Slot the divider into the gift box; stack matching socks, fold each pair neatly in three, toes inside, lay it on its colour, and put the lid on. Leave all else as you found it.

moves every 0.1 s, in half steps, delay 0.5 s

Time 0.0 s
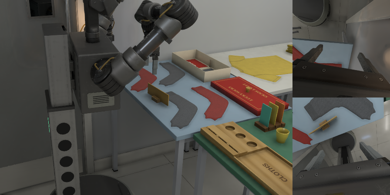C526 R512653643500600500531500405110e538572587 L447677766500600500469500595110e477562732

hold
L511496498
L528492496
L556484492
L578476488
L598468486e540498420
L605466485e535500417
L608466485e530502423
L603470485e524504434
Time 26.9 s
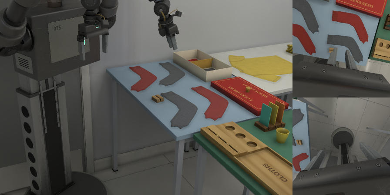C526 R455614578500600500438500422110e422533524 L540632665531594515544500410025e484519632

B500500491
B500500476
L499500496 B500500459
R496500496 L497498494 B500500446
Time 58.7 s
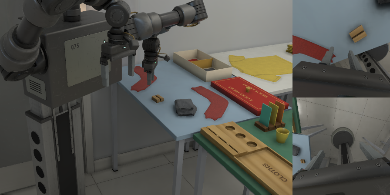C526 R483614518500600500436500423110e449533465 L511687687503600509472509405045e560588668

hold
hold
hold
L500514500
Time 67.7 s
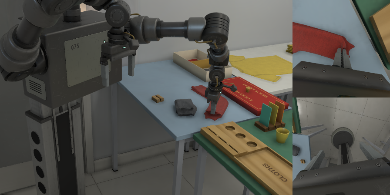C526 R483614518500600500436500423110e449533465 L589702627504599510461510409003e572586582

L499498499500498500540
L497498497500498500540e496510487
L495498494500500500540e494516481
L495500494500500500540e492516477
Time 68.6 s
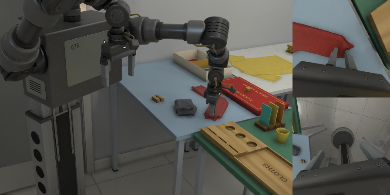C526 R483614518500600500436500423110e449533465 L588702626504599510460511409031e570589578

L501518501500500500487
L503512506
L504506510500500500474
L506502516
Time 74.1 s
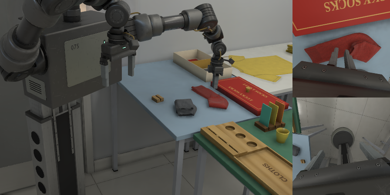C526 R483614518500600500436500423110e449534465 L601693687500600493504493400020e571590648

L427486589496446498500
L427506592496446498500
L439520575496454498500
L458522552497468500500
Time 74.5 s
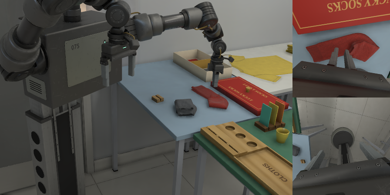C526 R483614518500600500436500423110e449533465 L601689688501600493508493401021e571587648

L478514526500482500500
hold
hold
hold
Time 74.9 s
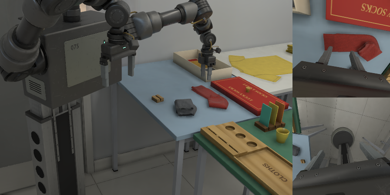C526 R483614518500600500436500423110e449534465 L588685703504600491540491409055e565583659

hold
L500516500500500500503
L500532500
L500544500
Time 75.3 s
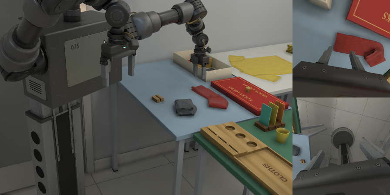C526 R483614518500600500436500423110e449534465 L583688710506599491553489416055e561585666

L500546500
L499548499
L499548499
L499544499
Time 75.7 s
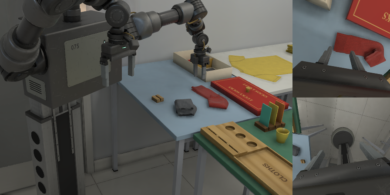C526 R483614518500600500436500423110e449533465 L583689710506599491553490416057e561585666

L501538499500500500489
L503524494
L506510492500500500478
L509504486
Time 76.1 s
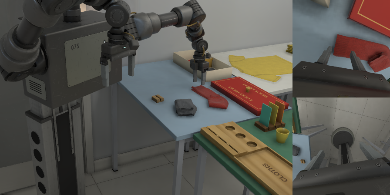C526 R483614518500600500436500423110e449533465 L583698710506599491553489416058e560591669

L512502484499500499490
L512502484499500499490
L511502485500500500490
L509502486500500500490
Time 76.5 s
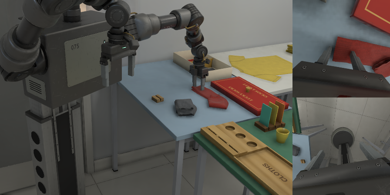C526 R483614518500600500436500423110e449533465 L583705709505599491554490416054e558595671

L508502488500500500490
L508502488500500500492
L506502489500500500495
L506502492
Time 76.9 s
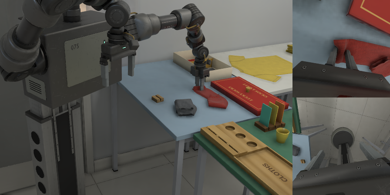C526 R483614518500600500436500423110e449534465 L585706707506599491554489416026e560594670

hold
hold
hold
L502482496506500503500
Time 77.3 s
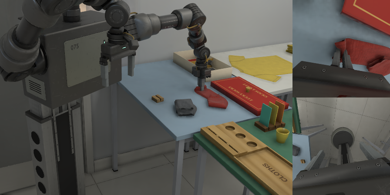C526 R483614518500600500436500423110e449534465 L586705704506599491553489416009e561594668

L503460494508500506500
L507438490511500506500
L508430485508502506500
L514426474507504505500e519442447
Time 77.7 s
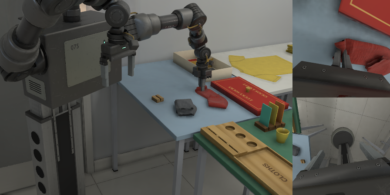C526 R483614518500600500436500423110e449534465 L587705704506599491553489416006e561594667

L517432463506508503500e518444443
L526440449506512503500e520450433
L534452436507518505500e523464425
L540464425507522505500
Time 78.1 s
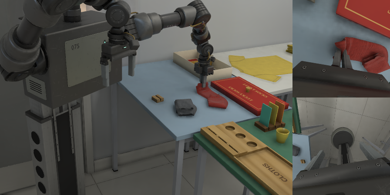C526 R483614518500600500436500423110e449534465 L588697702503600496553495416006e564589661

L542476421510526505500
L536490418511530506500
L528504415514534506500
L515522416517534506500
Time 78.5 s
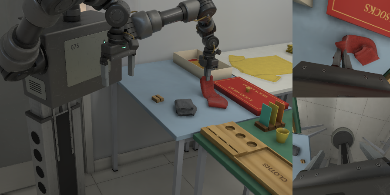C526 R483614518500600500436500423110e449533465 L592685694501600500548500412006e568578650

L505538420517532504490
L502548431513526502500
L500552441506522500500
L499550457501516501500
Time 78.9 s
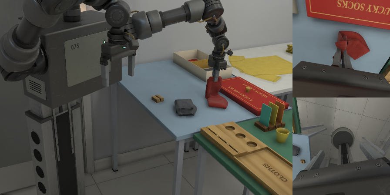C526 R483614518500600500436500423110e449533465 L599681679498600507532507405006e573574632

L498544469500510500515
L501528483
hold
hold
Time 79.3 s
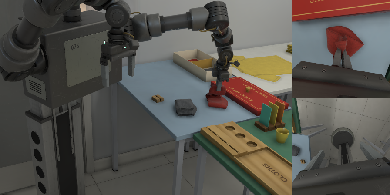C526 R483614518500600500436500423110e449533465 L601688664498598517512517402006e576580611

L500500497
L501506483494500500500
L502512463492500500500
L504512445
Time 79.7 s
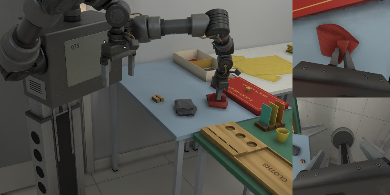C526 R483614518500600500436500423110e449533465 L600696659499598518506518402021e577586605

L503504435e493486460
L502486431497502500500e490472460
L501466436493500498500e489460470
L500454456490500498500
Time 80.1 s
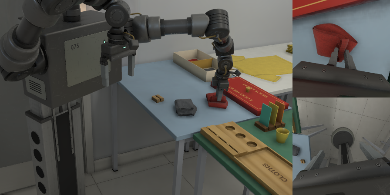C526 R483614518500600500436500423110e449533465 L601697657499599516506516401021e577587605

L501452477489500500500
L500466492
hold
hold
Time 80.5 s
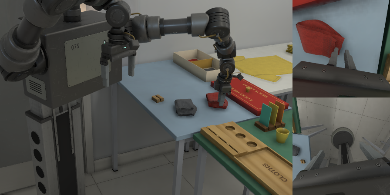C526 R483614518500600500436500423110e449533465 L601696644499599513505513401021e576584599

L500500500
hold
L493492501500490500540
L481478503497470500540
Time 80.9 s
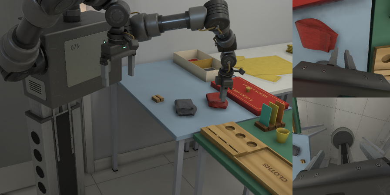C526 R483614518500600500436500423110e449534465 L601688640500600507506507400021e574576598

L460470507497446500540
L432474511496426498540
L412484513496414498540
L405494514497410497540e490460534
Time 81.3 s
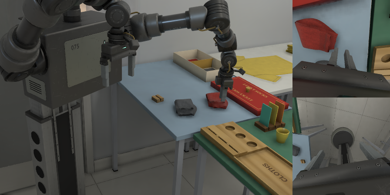C526 R483614518500600500436500423110e449534465 L601688640500600507506507400021e574576598

L402498514497408497538
L402500514499408499500
L405500514499410499500
L405500514497410497500
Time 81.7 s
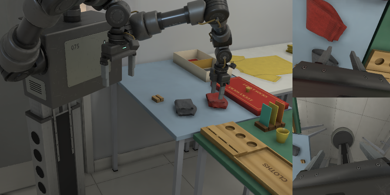C526 R483614518500600500436500423110e449534465 L592684641498600505543505410065e572569600

L415500513497418497500
L429500511499432499500e498494545
L456500508500456500500
L479500503500480500500
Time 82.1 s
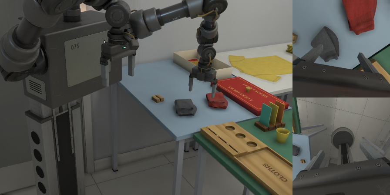C526 R483614518500600500436500423110e449534465 L573683644498600502587502451110e570562607

hold
hold
hold
L497524497
